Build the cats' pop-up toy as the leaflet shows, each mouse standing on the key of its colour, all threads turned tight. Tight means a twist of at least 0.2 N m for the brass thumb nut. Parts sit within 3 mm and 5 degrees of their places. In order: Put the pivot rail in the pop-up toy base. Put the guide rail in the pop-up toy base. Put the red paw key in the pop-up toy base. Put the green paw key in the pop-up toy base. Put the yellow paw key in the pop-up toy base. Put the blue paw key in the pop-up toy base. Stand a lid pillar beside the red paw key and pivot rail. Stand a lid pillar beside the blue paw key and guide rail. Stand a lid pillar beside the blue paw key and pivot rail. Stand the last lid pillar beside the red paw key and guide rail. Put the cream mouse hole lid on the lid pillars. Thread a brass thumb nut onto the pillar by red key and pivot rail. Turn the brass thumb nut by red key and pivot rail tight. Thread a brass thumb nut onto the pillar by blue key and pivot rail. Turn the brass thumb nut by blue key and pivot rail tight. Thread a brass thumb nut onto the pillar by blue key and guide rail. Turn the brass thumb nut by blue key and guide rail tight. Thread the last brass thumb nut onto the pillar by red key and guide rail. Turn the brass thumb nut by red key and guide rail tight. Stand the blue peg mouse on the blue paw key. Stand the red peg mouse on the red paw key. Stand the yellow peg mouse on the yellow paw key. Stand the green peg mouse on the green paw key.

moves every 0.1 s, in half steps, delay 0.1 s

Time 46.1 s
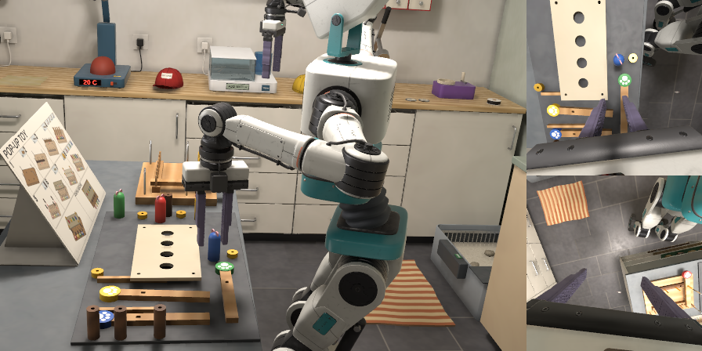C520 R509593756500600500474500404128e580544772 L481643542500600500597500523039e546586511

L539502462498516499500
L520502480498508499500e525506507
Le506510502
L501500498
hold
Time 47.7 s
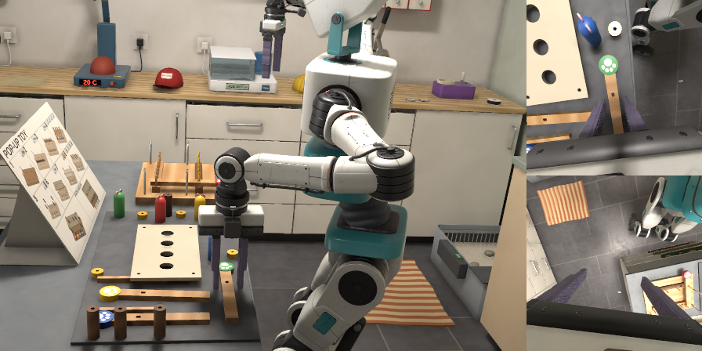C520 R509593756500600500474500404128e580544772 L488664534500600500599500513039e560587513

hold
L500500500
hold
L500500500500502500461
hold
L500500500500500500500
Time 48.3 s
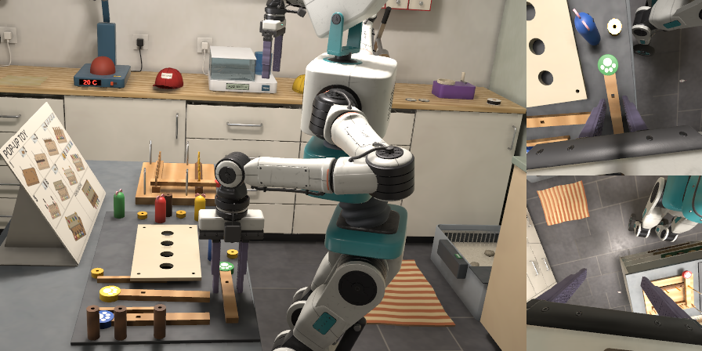C520 R509593756500600500474500404128e580544772 L488665534500600500599500512039e560587513

hold
hold
hold
L500498500
L500488500
L500474500
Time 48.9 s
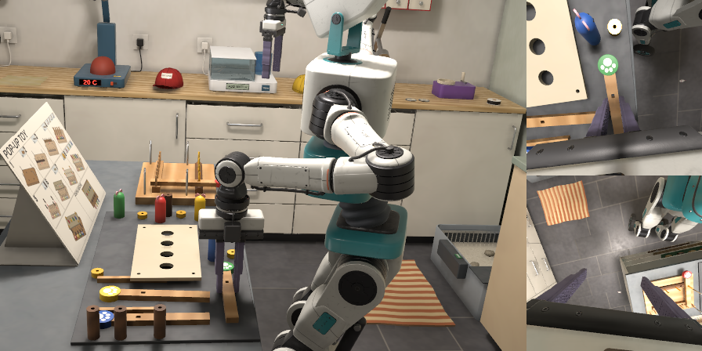C520 R509593756500600500474500404128e580544772 L488665534500600500599500513023e560587513

L500452500
L500430500e504508501
L500422500
L500424500
L502444501
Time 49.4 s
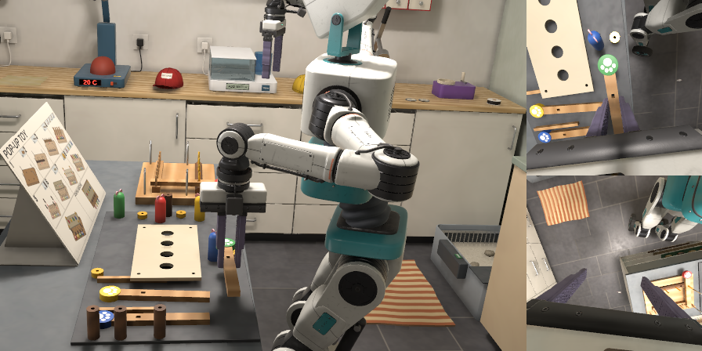C520 R509593756500600500474500404128e580544772 L488648534500600500599501513023e561588514

L499466502
L497484500
L500496500
hold
hold
B500500496
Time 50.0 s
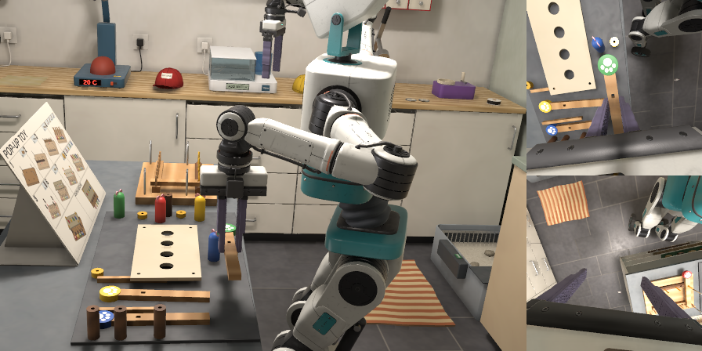C520 R509593756500600500474500404128e580544772 L488641534500600500599500513023e559587513

B500500484
B500500467
R502500501 L499498502 B500500452
R503500502 L498500503 B500500441
L499500502 B500500435
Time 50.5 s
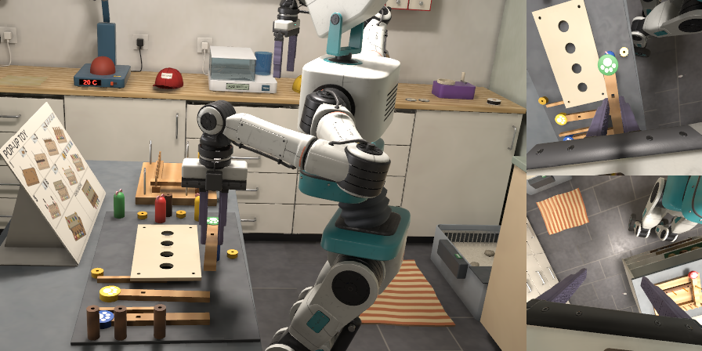C520 R523593762500600500463500407128e592544770 L476641544500600500600500501023e547587514

B500500435
B500500440
B500500449
B500500462
R498500499 L500500500502500501500 B500500479
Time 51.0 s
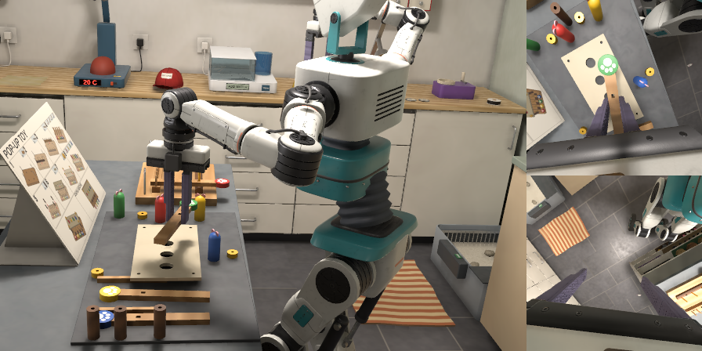C520 R551593769500600500443500418128e621545762 L456641568500600500598500479023e517587523

L501500498
R498500499
hold
hold
hold
L494498511500504500500
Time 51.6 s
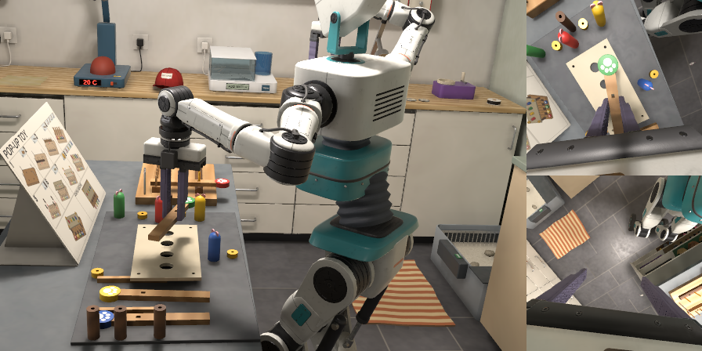C520 R553593769500600500441500419128e625544760 L455642570500600500597500477023e514587525

L485496526500508500500
L471494548498514499500
L457492568500520500500
L450490588500526500500
L451490603500530500500
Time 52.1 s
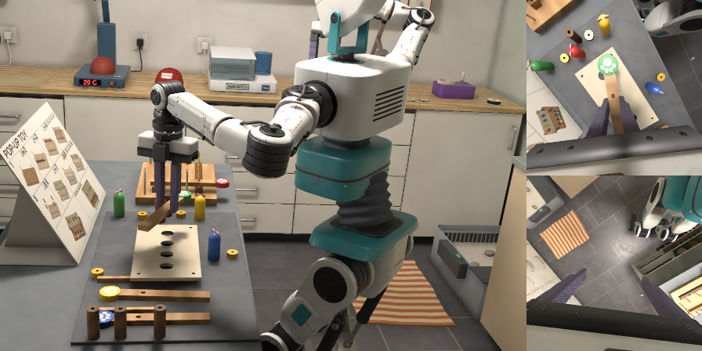C520 R553593769500600500441500419128e625544760 L449640580500600500594500467023e501585527

L454488611502532501500
L459486612502532501500
L466486613502532501500
L475488614502534501500
L482488618502536501500e424484585
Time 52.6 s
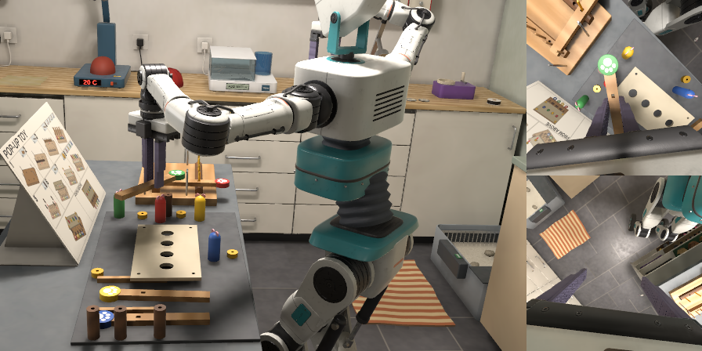C520 R553593769500600500441500419128e625544760 L437637610501600500580499440023e471581544

L490488618502536501500e432482589
L500490618502534501500e441484593
L510496619502534501500e449488595
L517498619502534501500e457488601
L524502617502534501500
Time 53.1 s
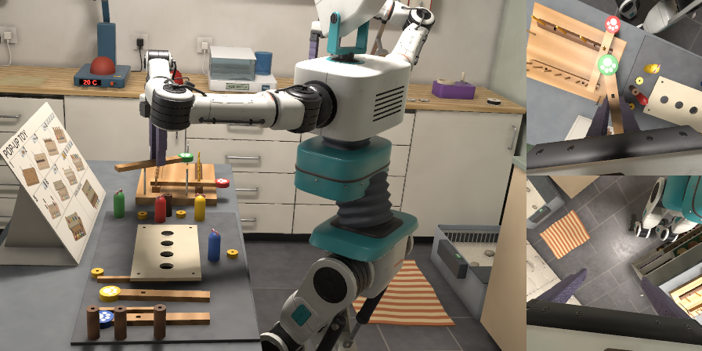C520 R553593769500600500441500419128e625544760 L435634643500600499555499417023e452577571

L533506614502534501500
L540510612502534501500
L545516608502532501500
L549518603503530500500
L547522587503524500500
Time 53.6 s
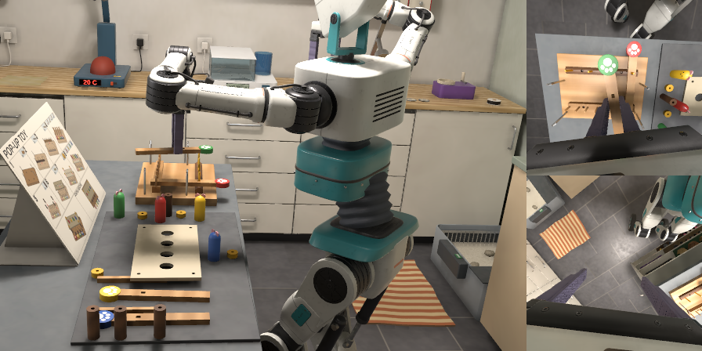C520 R553593769500600500441500419128e625544759 L445637674500600499526499403023e445576600

L539524568502520501500
L525526542500514500500
L516524522501506498500
L505514509503502500500
hold
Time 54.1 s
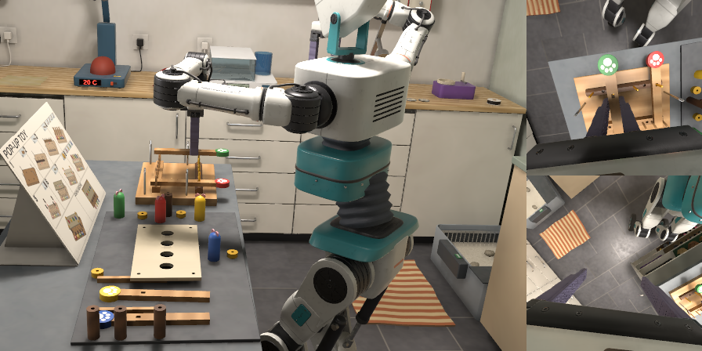C520 R553593769500600500441500419128e625544759 L454643691500600500510500400023e447579616

hold
hold
hold
L498502499
L496504495
L496508495
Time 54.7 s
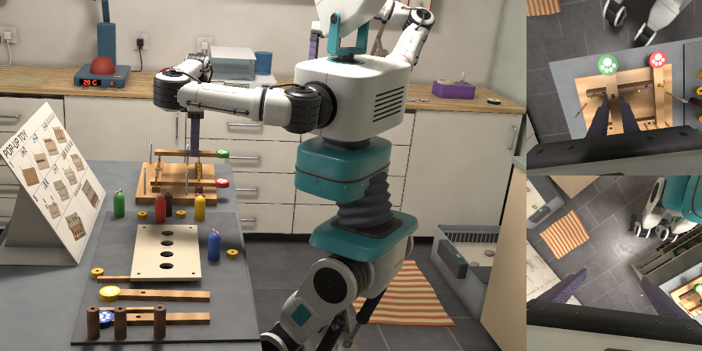C520 R553593769500600500441500419128e625545759 L454644691500600500509500400023e446579616

L498510496
L498510499
L500510500500498500500
L500510500
L500510500
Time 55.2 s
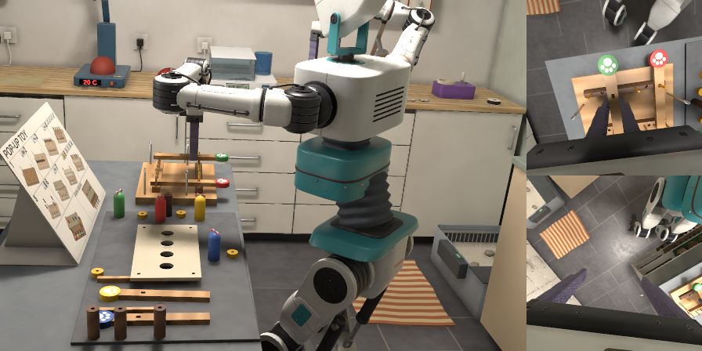C520 R553593769500600500441500419128e625545759 L454647690500600500510500401023e446581615

L500510500
L500510500
L500512500
L500512500
L500510500
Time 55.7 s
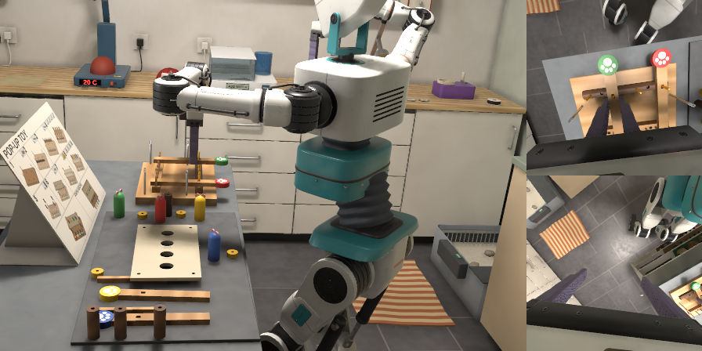C520 R553593769500600500441500419128e625545759 L454650690500600500510500401023e446582615

L500510500
L500510500
L500510500
L500510500
L500510500
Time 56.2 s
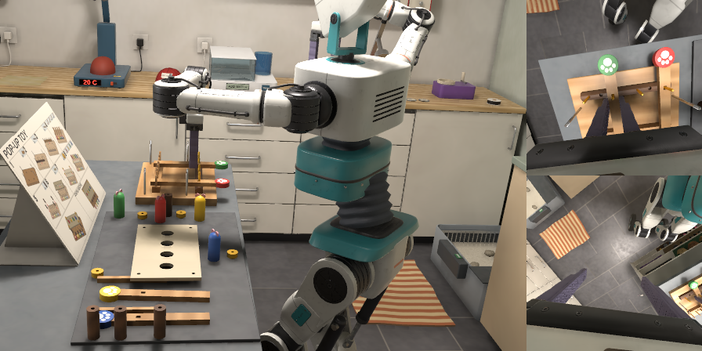C520 R553593769500600500441500419128e625545759 L454653690500600500510500401023e446584615

L500510500
L500510500
L500510500
L500506500
hold
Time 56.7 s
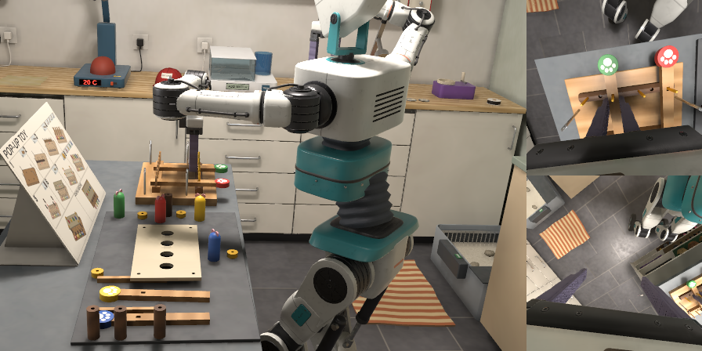C520 R553593769500600500441500419128e625545759 L454656690500600500510500401023e446585615

hold
L500500500500500500516
hold
hold
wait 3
L500492500
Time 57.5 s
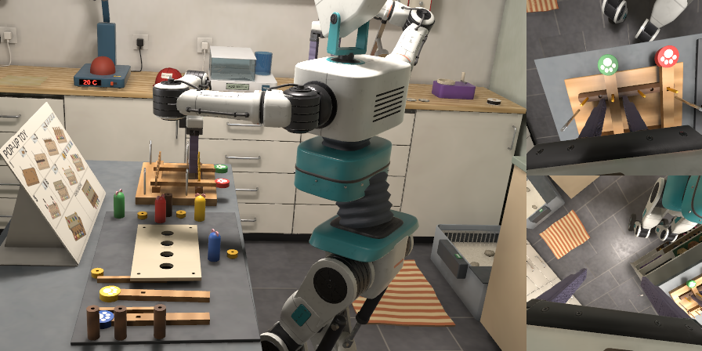C520 R553593769500600500441500419128e625545759 L454656690500600500510500401039e446585615

L500480500e499480502
L498460493500498500500e498476496
L494438485500492500500e498470486
L490434470498482499500
L485446448498472499500
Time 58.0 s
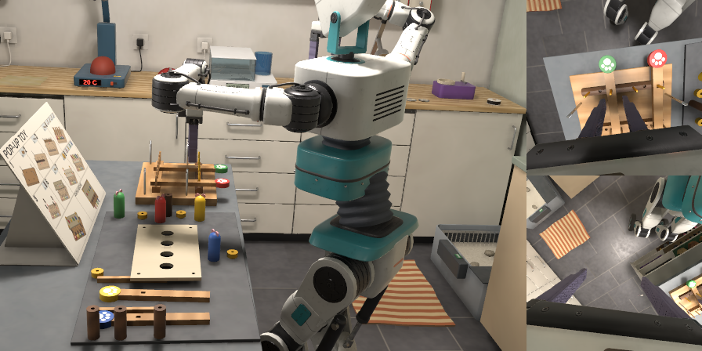C520 R553593769500600500441500419128e625544760 L453645688500600500515500401039e446580613

L479464426500462500500
L474474406500450500500
L472480392498442499500
L471484387498440499500
L475490385498438499500
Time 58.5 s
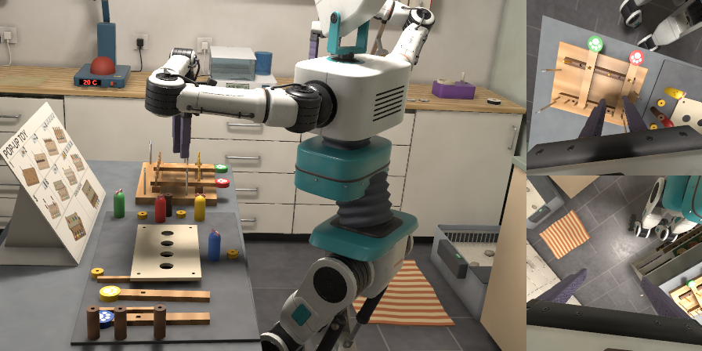C520 R553593769500600500441500419128e625544760 L446636664500600500556500417039e446576592

L478498382498436499500
L479504380498436499500
L483508381498436499500
L487508379497436500500
L490508379497436500500
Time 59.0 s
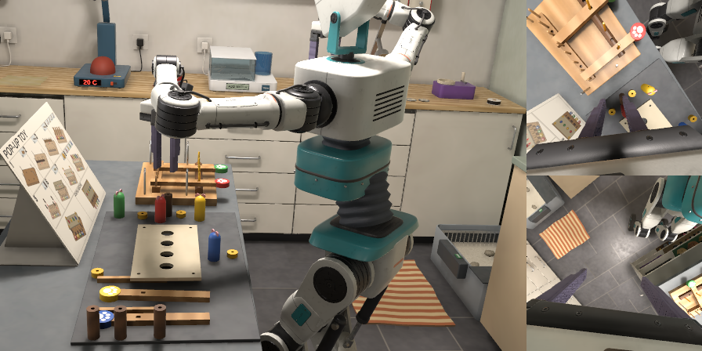C520 R553593769500600500441500419128e625544760 L441637631500600501594500465039e457579561

L492508380498436499500
L494508380498436499500
L497508379497436500500
Re500500500 L502508380499436502500e588516442
L504508380500436500500
